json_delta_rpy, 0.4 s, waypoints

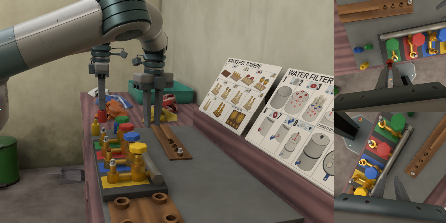R 588 -106 987, -1 0 -100, 93 36 -1, 28. L 443 96 1001, 0 0 -100, -5 -100 0, 13. Base. Camera 344 -1045 1277, 29 92 -25, 96 -29 4

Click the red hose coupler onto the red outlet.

{"right": {"position": {"x": 117.0, "y": 44.2, "z": -79.2}, "rotation": {"roll": 0.1, "pitch": -0.5, "yaw": 0.1}}, "left": {"position": {"x": 0.8, "y": -126.6, "z": -4.1}, "rotation": {"roll": -0.3, "pitch": 0.0, "yaw": 0.0}, "grip": 0.00}}
